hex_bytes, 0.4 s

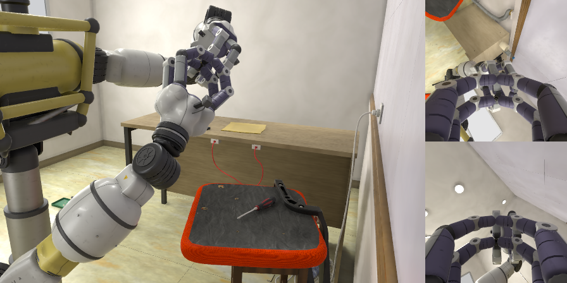R -12 35 926, 33 -69 65, 74 61 27, 0, tips 29 -12 210, 29 11 210, -29 15 211, -29 -16 211. L -11 71 956, -8 48 -87, 67 -62 -41, 0, tips 29 12 210, 29 -10 210, -29 -16 211, -29 17 211. Camera 1274, 0 28 96, 100 -1 0

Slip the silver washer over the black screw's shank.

800800800800800800FFF800800800800800800800800800800800800800800800800800800F6E80085F8088007818128007BC803800833805
